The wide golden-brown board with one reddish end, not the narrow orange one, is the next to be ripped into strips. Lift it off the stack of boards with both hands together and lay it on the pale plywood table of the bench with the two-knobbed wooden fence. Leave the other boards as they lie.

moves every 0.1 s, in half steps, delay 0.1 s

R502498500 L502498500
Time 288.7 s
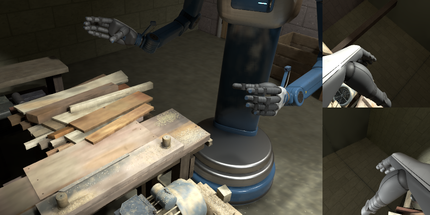C533 R433613578442483420427467560136t521485675i530648677m506649678r482650673l460647646e545630701 L576634485401489501497534594136t521515675i530352677m506351678r482350673l460353646e713647587

Li499500500m500502500
Li497500500m500527498r500515502l500503502
R503496503 Li494500500m501563479r501559491l502531509
Li493500499m502576446r502583458l509576494
Lm503553440r503568425l510585454
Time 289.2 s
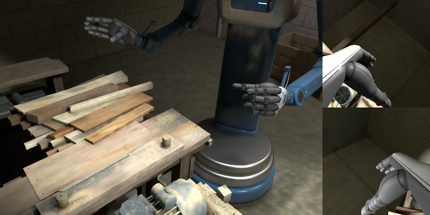C533 R433613578442483420427467560136t521485675i530648677m506649678r482650673l460647646e545630701 L576634484401489501497534594126t521516675i526352677m506386673r482376674l461363651e713647587

Lm502521459r502529436l506552436
Lm501504485r501505468l501513452
Lm500501491l500498483
Lm500500493r501500497l501500495
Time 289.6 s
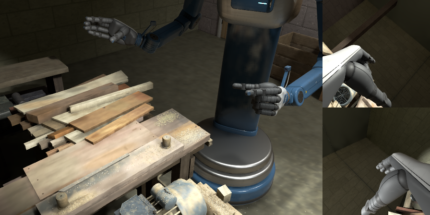C533 R433613578442483420427467560136t521485675i530648677m506649678r482650673l460647646e545630701 L576634484401489500497534594097t521516675i522357678m509438612r485443597l469446593e713647587

Ri499500500m500497500 Ll501500497
Ri497500500m500473498r500485502l500497502 Ll501500497
Ri494500500m501438479r501441491l502469509
Ri493500499m502425446r502417458l509424494 Ll500499498
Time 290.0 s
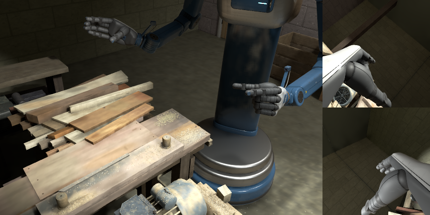C533 R433613578442483420427467560136t521485675i529648677m506640678r482646673l460646646e545630701 L576634484401489500497534594097t521516675i522357678m509438605r486443594l470446587e713647587

Rm503447440r503432425l510415454
Rm502479459r502471436l506448436
Rr501495468l501487452
Rm500499491l500502483
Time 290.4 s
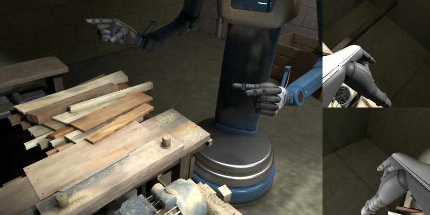C533 R433613578442483420427467560097t521484675i522643678m509563615r485557603l470553607e545630701 L576634484401489500497534594097t521516675i522357678m509438605r486443594l469445585e713647587

Ri500501500r501500497l501502492 Li500499500
R501498496503498503500t500503501i500498500 L500498502496502499500t500497501i500502500
R499500485509496506500t500507501i500494500 L495498503488506497500t500493501i500506500
R496500474514494510500t500510501i500491500m500500499 L489496502481510493500t500490501i500509500
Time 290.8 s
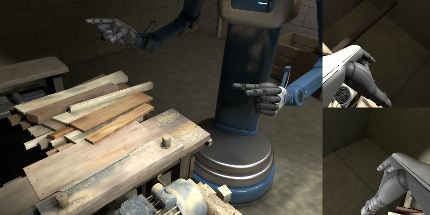C533 R433613577443483420427466559096t521485675i522643678m509562606r486557594l470555586e545630701 L576634485401489501497535594096t521515675i522357678m509438605r486443594l469445585e713647587

R494502466518492512500t500510501i500491500 L485498503475512492500t500490501i500509500
R493502459521490513500t500510500i500491500 L481496502471514491500t500490500i500509500
R494502457525490516500t500510500i500490500 L479496503470516489500t500490500i500510500
R494502455527488517500t500511500i500495500 L476494505466518488500t500489500i500505500
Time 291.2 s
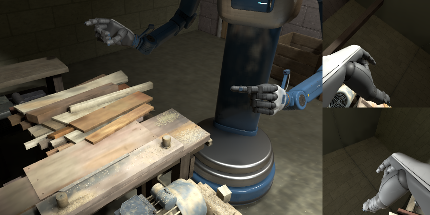C533 R432614570448489415427454550077t522498677i522630678m509562606r486557594l470556585e537629701 L573634485401495510506549587077t522502677i522370678m509438605r486443594l469445585e715646576

R494504455527488517500t499504500i499496500e437480507 L476494506466518488500t499496500i499503500
R494502455527488517500t499504500 L474494506466516488500t499496500
R492502455527488517500t500503500i500495500 L471494507465516490500t500497500i500505500
R494500455527486515500t501515500i501484500m500500496r499501497l500500497 L469494507465516490500t501485500i501517500m500500497r499500497l501499497
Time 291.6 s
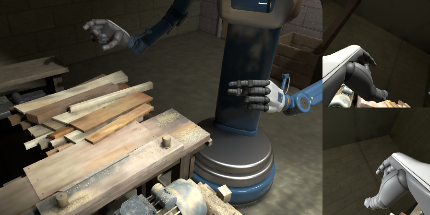C533 R430615560456500410431437534064t521507677i521624678m509562605r486557594l470556585e524626702 L567634487403507521521567571065t521493677i521376678m509438605r486443594l469445585e717644559

R494500455527486515500t500501500i500501500m501500500r499500500l500500499 L467494508466516488500t500499500i500499500m500500501r499500500l501500500
R496500458529486517500m500500501r500500501l500500501 L465494510464516487500i500494500m500500501r500500501
R496500458529486517500 L465494510464516487500e485480424
R496502458527486517500 L462494511464516487500
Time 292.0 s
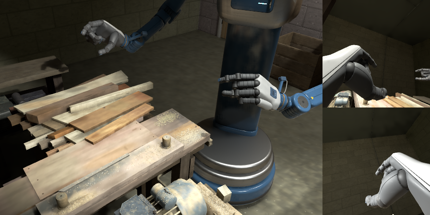C533 R429617550464513408436424514058t521512677i521621678m509562605r486557593l470556584e513621702 L560634489406521529533581549058t521488677i521379678m509438605r486443593l470445584e716641544

R498502456527486517500e440474492 L459492515466516488500
R498502456529486517500e443474490 L455492514465514490500
R498500458529486517500e445474489 L453492515464514489500
R500502459529486517500e446472487 L450492519464514487500
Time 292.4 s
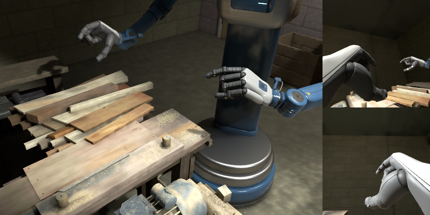C533 R428619541471528409446416492061t521510677i521623678m509562605r486557594l470556585e500616700 L551634492412536531544587524061t521490677i522377678m509438605r486443594l470445585e712637529

R500502459529484517500 L446494520464514487500
R502502459529484517500 L441494521464512487500
R502502459531484518500 L437494524464512487500
R502504459531482518500 L434490525464512487500
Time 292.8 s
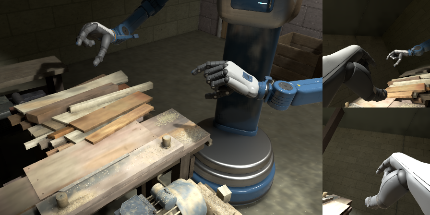C533 R427621532476543413459414469061t521510677i521623678m509562605r486557594l470556585e489610697 L540635495419551528552585497062t521490677i522377678m509438605r486443594l470445585e705630514

R503502462528482519500 L432492527466510488500
R503504464528482519500 L429492528466510488500e437456427
R505504464528480519500e463498464 L426492532468508488500e429452427
R506502466528480519500e433458469 L425492531470508489500
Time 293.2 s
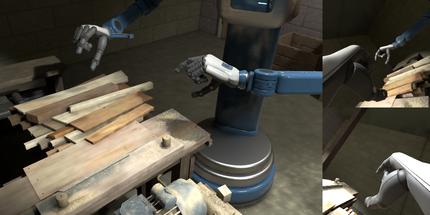C533 R427624523479558421475419447061t521510677i521623678m509562605r486557594l470556585e482609691 L526635500426564521558576472062t521490677i522377678m509438605r486443594l470445585e694622498

R506502466528480521500e418432472 L425492531470506489500
R506504468526480521500e421428469 L426492532472506489500
R507504471526478519500e427432464 L426490532474504490500
R509504471526478521500e429430460 L426492532474504488500
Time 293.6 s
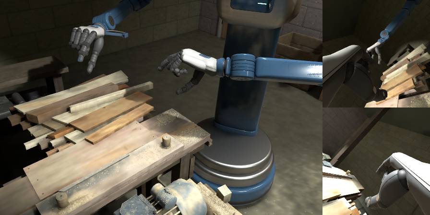C533 R428627517481570431496429430061t521510677i521623678m509562605r486557594l470556585e468599685 L510635505433573510562564454062t521490677i522377678m509438605r486443594l470445585e678609484

R509504471524476520500e433428455 L428492532474502488500
R509502471524476520500e438432450 L430492532476502488500
R510504474524476520500 L432494533478502489500
R510504476523478522500 L432494533480502489500
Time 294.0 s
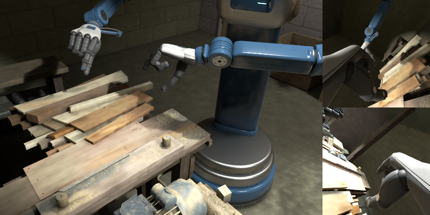C533 R428629511480579441518444419061t521510677i521623678m509562605r486557594l470556585e455584677 L495635510440580498566549443062t521490677i522377678m509438605r486443594l470445585e658594474

R510502476521476522500 L433494529480502489500
R508502477521476522500e479504443 L435492530480502489500
R508504475521476522500e492536440 L437494530480502489500
R510504474521476522500e493538437 L439494530480500489500
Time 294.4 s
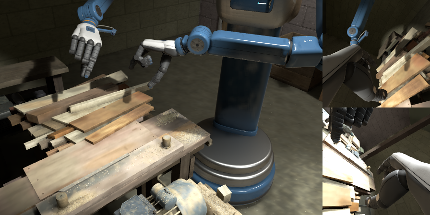C533 R429631506476584452539463416061t521510677i521623678m509562605r486557594l470556585e447577667 L482636515447584487569534436062t521490677i522377678m509438605r486443594l470445585e639590476

R510504474521476524500 L441494529480500489500
R508504475519478523500 L443494529482502489500
R508504475519478523500 L443496529484502490500
R508502477518480521500 L450494527486500490500e419470528
